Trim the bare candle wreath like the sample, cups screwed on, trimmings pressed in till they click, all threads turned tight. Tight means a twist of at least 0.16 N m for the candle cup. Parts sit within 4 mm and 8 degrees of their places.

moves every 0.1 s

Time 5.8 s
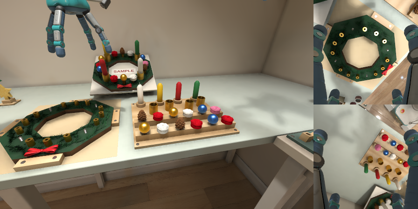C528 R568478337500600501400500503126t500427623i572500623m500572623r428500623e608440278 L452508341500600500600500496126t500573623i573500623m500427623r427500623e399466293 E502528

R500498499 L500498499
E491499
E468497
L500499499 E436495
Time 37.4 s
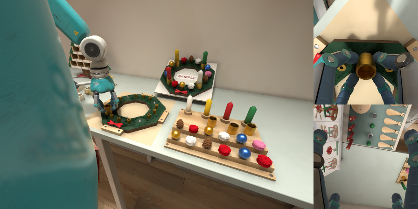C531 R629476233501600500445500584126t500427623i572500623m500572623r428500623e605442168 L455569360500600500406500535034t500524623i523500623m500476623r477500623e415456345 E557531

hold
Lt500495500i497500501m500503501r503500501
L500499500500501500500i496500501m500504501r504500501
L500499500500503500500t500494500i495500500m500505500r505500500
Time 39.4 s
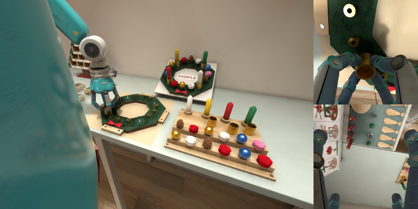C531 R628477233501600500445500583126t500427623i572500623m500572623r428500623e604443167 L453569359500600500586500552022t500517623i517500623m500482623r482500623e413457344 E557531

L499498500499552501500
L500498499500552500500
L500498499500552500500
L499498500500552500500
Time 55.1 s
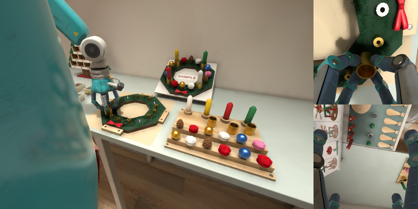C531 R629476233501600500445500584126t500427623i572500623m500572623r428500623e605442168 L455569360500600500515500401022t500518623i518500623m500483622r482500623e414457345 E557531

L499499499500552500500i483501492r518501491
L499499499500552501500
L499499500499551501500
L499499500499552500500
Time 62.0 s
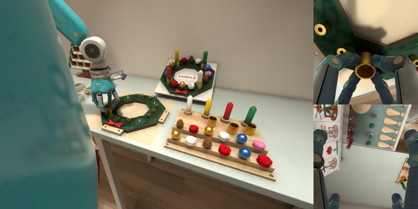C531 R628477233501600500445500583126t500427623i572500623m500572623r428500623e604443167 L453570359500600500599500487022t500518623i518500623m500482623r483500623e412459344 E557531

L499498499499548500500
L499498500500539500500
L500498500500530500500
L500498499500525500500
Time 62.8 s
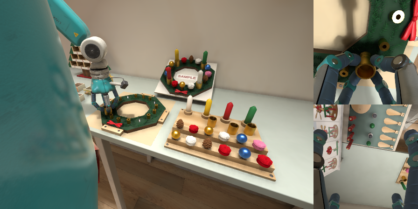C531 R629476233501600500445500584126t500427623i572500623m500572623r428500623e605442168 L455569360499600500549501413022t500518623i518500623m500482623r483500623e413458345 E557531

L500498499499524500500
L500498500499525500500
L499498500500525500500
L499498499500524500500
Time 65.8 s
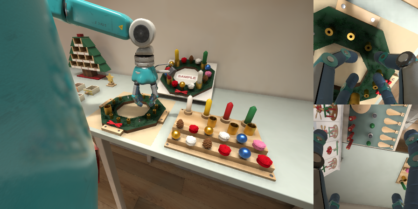C531 R628477233501600500445500583126t500427623i572500623m500572623r428500623e604443167 L495558351500600500576500435036t500525623i525500623m500476623r476500624e425486351 E557531

L555500489501464500500
L555500489501464499500
L555501490501464499500
L555502490500463500500
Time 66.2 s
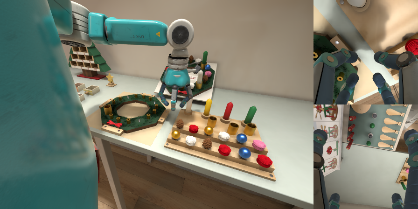C531 R629476233501600500445500584126t500427623i572500623m500572623r428500623e605442168 L521558348500600500599500484036t500525623i525500623m500476623r476500624e449502353 E557531

L553503489500464500500
L551504489501464499500
L544504491501464499500
L536504493500465500500
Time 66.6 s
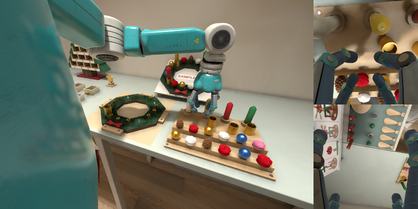C531 R630476233501600500445500584126t500427623i572500623m500572623r428500623e605442168 L543560343500600500592500538036t500525623i525500623m500476623r476500624e471509347 E557531

L526503495500470500500
L518502496501477499500
L508501498501487499500
hold
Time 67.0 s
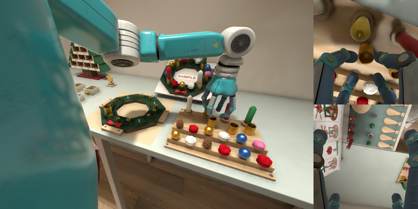C531 R629476233501600500445500584126t500427623i572500623m500572623r428500623e605442168 L552562341500600500574500567036t500525623i525500623m500476623r476500624e480512343 E557531

hold
hold
hold
L500510500
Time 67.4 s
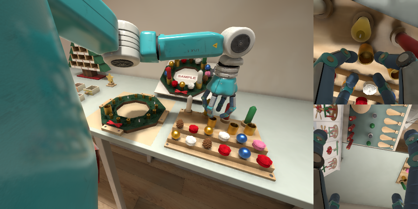C531 R629476233501600500445500584126t500427623i572500623m500572623r428500623e605442168 L552562342500600500574500568036t500525623i525500623m500476623r476500624e479512343 E557531

L500520501
L499519500
L499511500
L499505499
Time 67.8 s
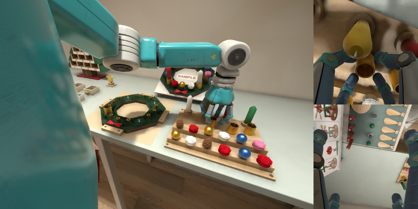C531 R629476233501600500445500584126t500427623i572500623m500572623r428500623e605442168 L552570342500600500574500568036t500525623i525500623m500476623r476500624e480514342 E557531

hold
hold
L499498500
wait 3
L499498500
hold
hold
L500498499500499500500t500497500i496500500m500504500r505500499
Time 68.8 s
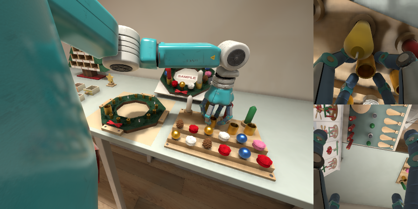C531 R629476233501600500445500584126t500427623i572500623m500572623r428500623e605442168 L552570342500600500574500568036t500525623i524500623m500476623r476500624e479514342 E557531

L500498499500497500500t500496500i495500500r506500499
L499498500500497500500t500496500i495500500m500504500r506500500
L499499500500497500500t500496500i495500500m500504500r505500500
L499499500500497500500t500496500i495500500m500504500r502500500
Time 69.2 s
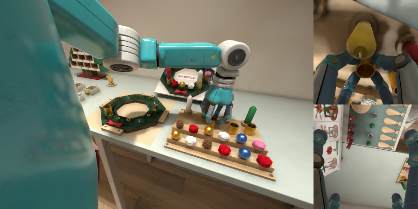C531 R629476233501600500445500584126t500427623i572500623m500572623r428500623e605442168 L552570342500600500570500571026t500520623i520500624m500480623r481500624e480514342 E557531

L499498499500497500500t500496500i499500499m500505500r500500499
L499493499t500498499i495500498m500504498r505500498
L499487500t500494497i488500495m500510495r513500495
L500478500t500489494i481500491m500517491r519500491
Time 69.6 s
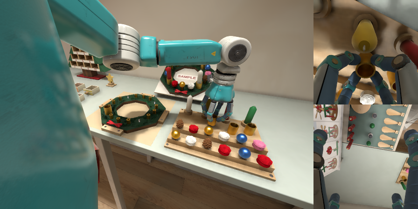C531 R629476233501600500445500584126t500427623i572500623m500572623r428500623e605442168 L552567342500600500569500572024t500519623i519500623m500481623r482500623e479514342 E557531

L497471500500499500500t500489494i481500490m500517491r519500490
L484470502500492500500
L468474506500484500500r518500491
L453480510500474500500e456494514
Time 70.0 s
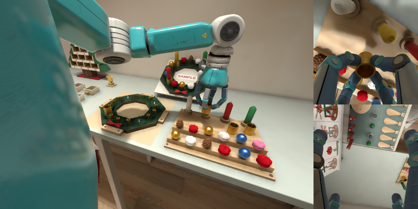C531 R629476233500600500445500584126t500427623i572500623m500572623r428500623e605442168 L543555344500600500555500583022t500518622i518500623m500482622r483500623e473510346 E557531

L444486513500466500500e446492513
L442490516500463500500
L443493519500463500500
L444495523500462500500
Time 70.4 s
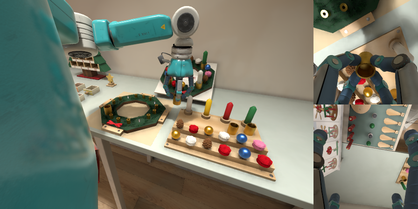C531 R630476233500600500445500584126t500427623i572500623m500572623r428500623e605442168 L521552351501600500510500599022t500518622i518500623m500482622r483500623e448507350 E557531

L445496526500462501500
L446497529500463501500
L448498532500463500500
L450500535500463500500e462488490
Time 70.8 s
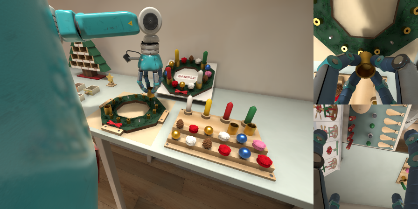C531 R629476233500600500445500584126t500427623i572500623m500572623r428500623e605442168 L495551366500600500448500586022t500518622i518500623m500482622r483500623e427500348 E557531

L452501537500463501500e469492489
L455502539500463501500
L458502540501462500500
L465503536501463500500
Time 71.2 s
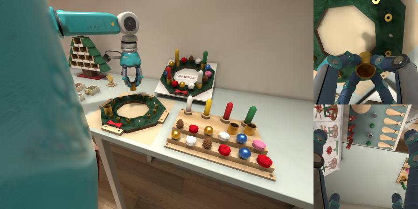C531 R629476233501600500445500584126t500427623i572500623m500572623r428500623e605442168 L476552383500600500410500544022t500518622i518500623m500482622r483500623e416497344 E557531

L473503530501464501500
L480503522500469501500
L487502515500477500500
L493500508501487500500
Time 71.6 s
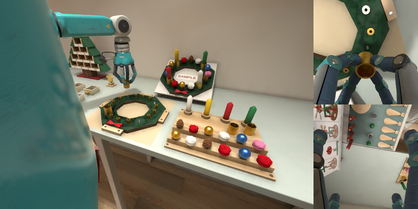C531 R629476233501600500445500584126t500427623i572500623m500572623r428500623e605442168 L469554392500600499400500503022t500518622i518500623m500482622r483500623e415498344 E557531

hold
hold
L500499499
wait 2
L500499499
hold
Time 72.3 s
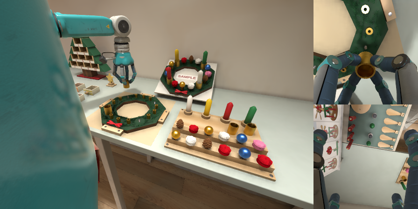C531 R630476233501600500445500584126t500427623i572500623m500572623r428500623e605442168 L469554393500600500400500502022t500518622i518500623m500482622r483500623e415498344 E557531

L500499499
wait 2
L500510500
L500522501
L500526501
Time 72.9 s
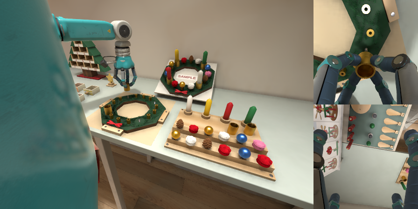C531 R629476233501600500445500584126t500427623i572500623m500572623r428500623e605442168 L469558393500600500400500502022t500518622i518500623m500482622r483500623e416500343 E557531

L500524500
L500517499
L499509499
L499504499
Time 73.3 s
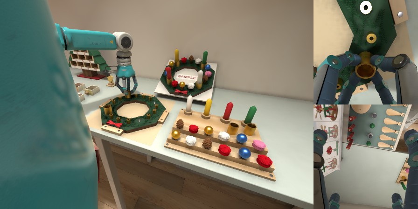C531 R629476233501600500445500584126t500427623i572500623m500572623r428500623e605442168 L469567393500600500400500502022t500518622i518500623m500482622r483500623e417504342 E557531

hold
L500499499
hold
L500499499500501500500
L500499499500508500500
L500499499499518500500
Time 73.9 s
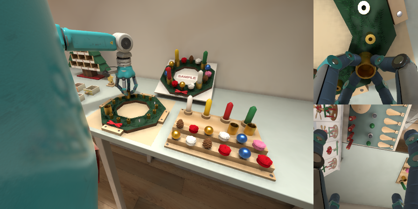C531 R628477233501600500445500583126t500427623i572500623m500572623r428500623e604443167 L467569392500600500400500506022t500518622i518500623m500482622r483500623e416505341 E557531

L500499499499533500500
L500499499500545500500
L500499499500551500500e499495502
L500499499499552500500
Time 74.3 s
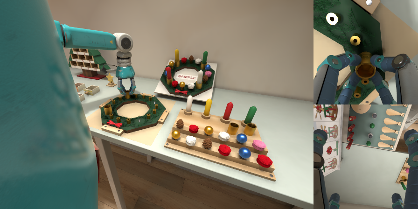C531 R628477233501600500445500583126t500427623i572500623m500572623r428500623e604443167 L467569392500600500422500563022t500518622i518500623m500482622r483500623e415502342 E557531

L500499499499552500500
L500499499500552500500
L500499499500551500500m499516492
L500499500499552500500m499516492
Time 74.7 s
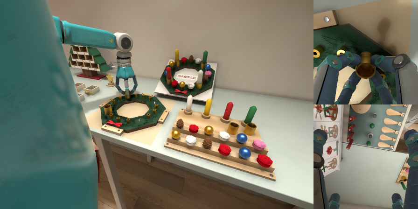C531 R628476233501600500445500583126t500427623i572500623m500572623r428500623e604443167 L467568392500600500489500599022t500518622i518500623m500482622r483500623e415498344 E557531

L500499500499552500500m499516492
L500499500500552500500m499516492e499496500
L499499500500552500500m499516492
L499499500499552500500m499516492
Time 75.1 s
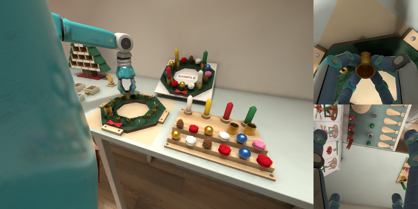C531 R629476233501600500445500584126t500427623i572500623m500572623r428500623e605442168 L469568393500600500563500578022t500518622i518500623m500482622r483500623e417495346 E557531

L500499500499552500500m499516492
L500499500500552500500m499516492
L499499500500552499500m499516492
L500499500500552500500m499516492e500499500
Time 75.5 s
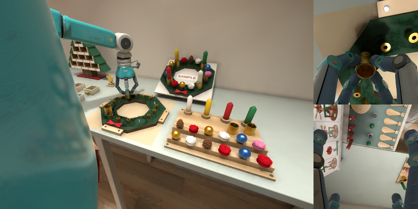C531 R628477233501600500445500583126t500427623i572500623m500572623r428500623e604443167 L467569392500600500599500511022t500518622i518500623m500482622r483500623e415493345 E557531

L500499500500552500500m499516492
L500499500499551500500m499516492
L500499500499552500500m499516492
L500499500500552500500m499516492
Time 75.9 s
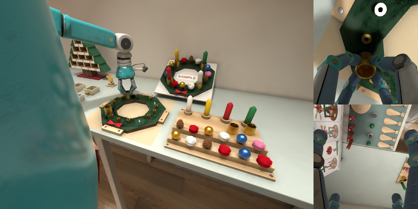C531 R628477233501600500445500583126t500427623i572500623m500572623r428500623e604443167 L467569392500600500578500438022t500518622i518500623m500482622r483500623e416492346 E557531

L500499499500552500500m498516492
L500499499499552500500m498516492
L500499499499552500500m498516492e500500500
L499499499500552500500m498516492
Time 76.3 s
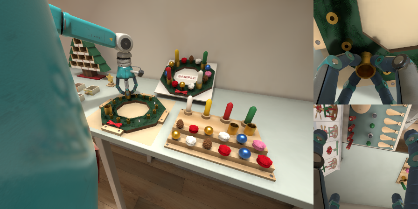C531 R628477233501600500445500583126t500427623i572500623m500572623r428500623e604443167 L467569392500600500512500401022t500518622i518500623m500482622r483500623e416491346 E557531

L499499499500552500500i482501491m498516492r518501491
L500499499499548500500i482501491m498516492r518501491
L500499499499530500500i482501491m498516492r518501491
L500499499500511500500i482501491m498516492r518501491
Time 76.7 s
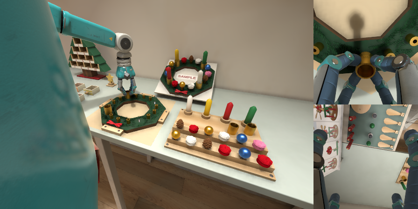C531 R628477233501600500445500583126t500427623i572500623m500572623r428500623e604443167 L467569392500600500450500413022t500518622i518500623m500482622r483500623e416490346 E557531

Li482501491m498516492r518501491
Li482501491m498516492r518501491
Lt500492497i486500494m499513494r514500494
L500499499500498500500t500497499i495500498m500504498r505500498
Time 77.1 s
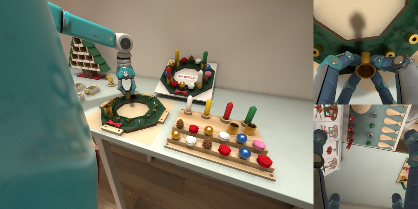C531 R628477233501600500445500583126t500427623i572500623m500572623r428500623e604443167 L467569392500600500448500414023t500518622i518500623m500482622r482500623e416490346 E557531

L500499499500496500500t500501500i501500500m500499500r499500500
L500499499500489500500t500502500i502500500m500498500r498500500
L499499500500478500500t500503500i503500500m500497500r498500500
L499499500500464500500
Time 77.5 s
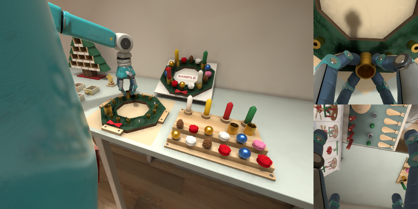C531 R629476233501600500445500584126t500427623i572500623m500572623r428500623e605442168 L469568393500600500471500404028t500521622i520500623m500479623r480500623e418489348 E557531

L499499500500453500500t500501500e499505498
L499499500501448500500i502500500r497500500
L499499500501447500500i502500500
L500498499501447499500t500501500m500499500
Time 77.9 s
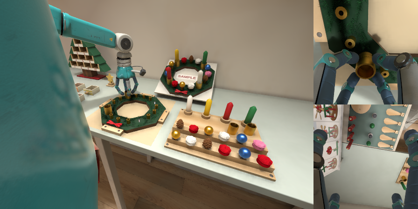C531 R629476233501600500445500584126t500427623i572500623m500572623r428500623e605442168 L469568393500600500547500412030t500521622i523500623m500478623r477500623e418491347 E557531

L500498499500447500500t500502501
L499499500500447500500e500507498
L499499500501446500500m500499501
L499499500501447500500
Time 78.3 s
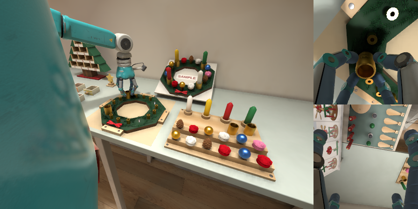C531 R629476233501600500445500584126t500427623i572500623m500572623r428500623e605442168 L469568393500600500593500463033t500523623i523500623m500477623r476500623e417493347 E557531

L500499499500447500500m500499500
L500499499500446500500
L499499500501446500500
L499499500501447500500e499507498
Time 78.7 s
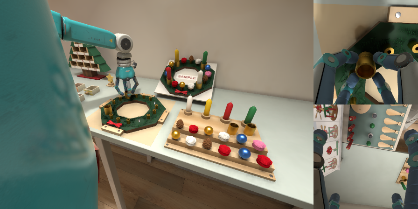C531 R629476233501600500445500584126t500427623i572500623m500572623r428500623e605442168 L469568393500600500591500542034t500523623i523500623m500476623r476500623e417494346 E557531

L500498499501447500500
L500498499500447500500
L499499500500447500500
L499500500500447500500
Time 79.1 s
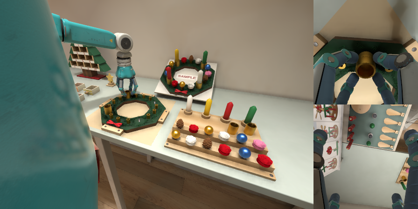C531 R630476233501600500445500584126t500427623i572500623m500572623r428500623e605442168 L469568393500600500524500597034t500523623i523500623m500476623r476500623e417496345 E557531

L499499500501447500500e500508497
L500498499501447500500
L500499499500447500500
L499499500500447500500
